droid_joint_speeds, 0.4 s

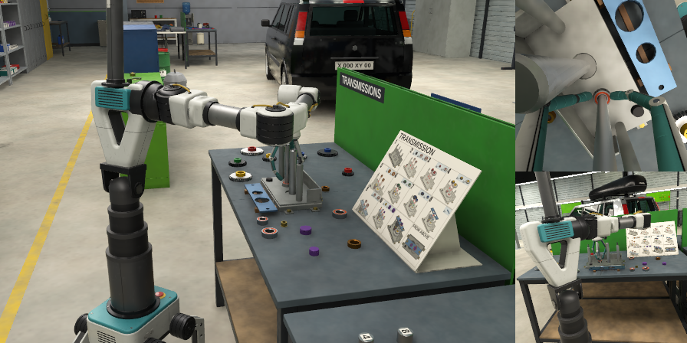R joints 106 103 -98 116 -91 93 123, 332 -477 58, 0 0 -100, 34 94 0, 37, tips 0 -25 200, 22 12 199, -21 12 200. Torso joints 280. Base. Camera -1268 -1203 665, 84 44 -32, 47 -88 0

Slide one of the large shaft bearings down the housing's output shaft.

[0.29, -0.14, 0.36, -0.11, 0.23, 0.61, 0.05, 0.77, 0.000, 0.000, 0.000, -0.004, -0.001, 0.000, 0.000, 0.000, 0.000, 0.003, 0.000, 0.000, 0.000]
